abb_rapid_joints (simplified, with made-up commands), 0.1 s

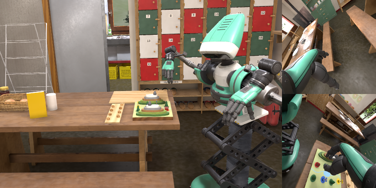R joints 143 119 -96 134 123 -92 -34, 301 -329 222, 0 4 -100, 49 87 3, 25, tips 15 27 124, 23 67 126, 6 67 125, -9 40 66, -21 39 59. L joints -27 71 85 105 88 -98 -4, 374 544 285, -1 0 -100, -100 0 1, 96, tips 15 12 123, 21 -106 124, 4 -106 125, -13 -107 122, -28 -104 102. Torso joints 153. Base. Camera 987 1407 693, -25 -92 -29, -96 27 -3
T_ROB_R: MoveAbsJ [143.4,118.7,-96.2,133.6,122.7,-92.4,-33.8], v10, fine, tool0;
T_ROB_R: g_MoveTo 25.3;
T_ROB_R: Set_thumb [15.1,26.5,124.5];
T_ROB_R: Set_index [23.4,66.9,125.7];
T_ROB_R: Set_middle [6.2,66.7,125.4];
T_ROB_R: Set_ring [-9.5,39.9,66.0];
T_ROB_R: Set_little [-21.0,38.9,59.3];
T_ROB_L: MoveAbsJ [-26.6,71.2,85.3,104.8,88.0,-98.1,-4.1], v10, fine, tool0;
T_ROB_L: g_MoveTo 96.0;
T_ROB_L: Set_thumb [15.1,12.0,123.1];
T_ROB_L: Set_index [21.1,-105.7,124.2];
T_ROB_L: Set_middle [4.0,-106.2,125.3];
T_ROB_L: Set_ring [-12.5,-106.9,121.5];
T_ROB_L: Set_little [-28.1,-104.4,102.2];
Set_torso [152.9];
Set_base [0.0,0.0,0.0];

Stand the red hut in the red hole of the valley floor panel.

Stop;
